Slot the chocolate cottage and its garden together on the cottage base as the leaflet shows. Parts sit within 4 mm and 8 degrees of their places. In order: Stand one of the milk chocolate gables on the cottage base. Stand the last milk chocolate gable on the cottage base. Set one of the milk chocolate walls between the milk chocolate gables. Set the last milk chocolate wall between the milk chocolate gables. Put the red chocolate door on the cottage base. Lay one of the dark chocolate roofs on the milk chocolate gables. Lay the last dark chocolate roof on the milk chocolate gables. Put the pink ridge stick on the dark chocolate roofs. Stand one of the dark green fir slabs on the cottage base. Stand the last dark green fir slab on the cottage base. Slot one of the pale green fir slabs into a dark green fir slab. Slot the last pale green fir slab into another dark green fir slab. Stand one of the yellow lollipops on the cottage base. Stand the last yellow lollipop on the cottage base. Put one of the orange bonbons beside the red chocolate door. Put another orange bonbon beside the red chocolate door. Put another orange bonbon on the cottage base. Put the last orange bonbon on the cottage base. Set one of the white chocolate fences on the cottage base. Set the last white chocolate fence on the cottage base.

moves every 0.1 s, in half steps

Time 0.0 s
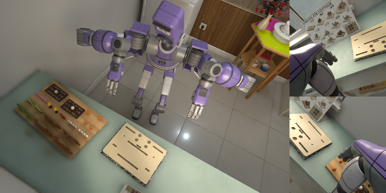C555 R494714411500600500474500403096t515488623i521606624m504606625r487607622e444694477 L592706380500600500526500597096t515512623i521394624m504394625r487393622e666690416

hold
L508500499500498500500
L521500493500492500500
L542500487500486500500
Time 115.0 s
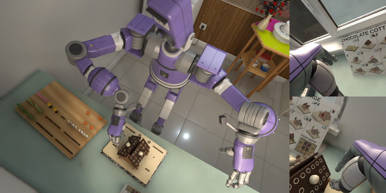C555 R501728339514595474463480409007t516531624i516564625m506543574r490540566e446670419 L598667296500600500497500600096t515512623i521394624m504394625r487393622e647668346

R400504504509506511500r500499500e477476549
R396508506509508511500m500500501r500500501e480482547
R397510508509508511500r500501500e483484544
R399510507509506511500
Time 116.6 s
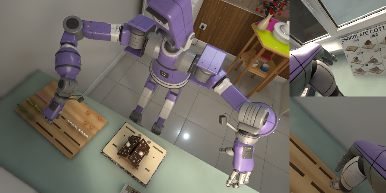C555 R417738367478597505450493414010t515529625i515565626m506543575r490541566e438664455 L598667296500600500497500600096t515512623i521394624m504394625r487393622e647668346

R439512579511506511500
R441510583511508511500
R442510584513508510500
R441512587513506510500
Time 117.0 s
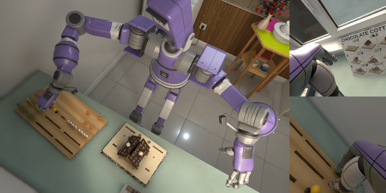C555 R404740386471595515446496416010t515529625i515565626m506543575r490541566e438665467 L598667296500600500497500600096t515512623i521394624m504394625r487393622e647669346

R442514584510506509500
R445520581510506509500
R444528579512506508500
R452538567509506507500
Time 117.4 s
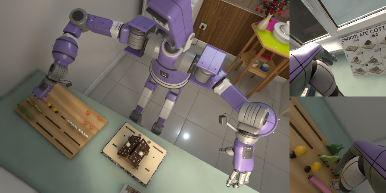C555 R391745404466591523442499418010t515529625i515565626m506543575r490541566e441668477 L598667296500600500497500600096t515512623i521394624m504394625r487393622e647669346

R464542549507504506500
R480540530504502505500
R492532512
R499516503
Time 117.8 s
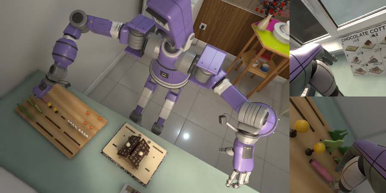C555 R387753409464590526441500419010t515529625i515565626m506543575r490541566e441669477 L598667296500600500497500600096t515512623i521394624m504394625r487393622e647669346

R500504500
hold
hold
R500512500
R500522500
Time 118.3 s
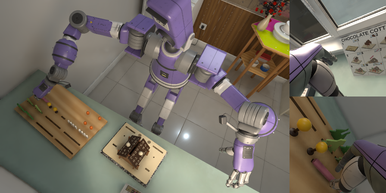C555 R387755409465590526441500419010t515529625i515565626m506543575r490541566e441670476 L598667296500600500497500600096t515512623i521394624m504394625r487393622e647669346

R498524501
R500522500
R500514500
hold
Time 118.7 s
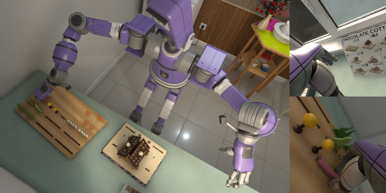C555 R387758409464590526441500419010t515529625i515564626m506543575r490541566e440671474 L598667296500600500497500600096t515512623i521394624m504394625r487393622e647669346

Rt500506500i501494500
hold
Rt500507499i501492499
Rt500501499i501491499
